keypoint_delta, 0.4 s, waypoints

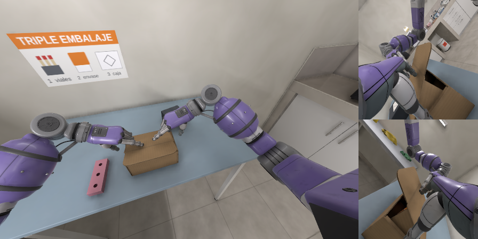R -44 369 310, -39 92 3, -82 -33 -47, 73, tips 15 -13 122, 15 106 123, 6 43 75, -10 40 66. L -193 386 272, 34 90 27, -94 34 3, 69, tips 14 12 123, 16 -100 125, 6 -44 74, -10 -40 66. Base. Camera 528, 0 67 74, 100 0 0

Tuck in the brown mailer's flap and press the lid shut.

R484463471562500456543530511t500501500m500500500r500500500 L502500495472506457464525503t500500500i501503501m500500499r500500499 B500500500
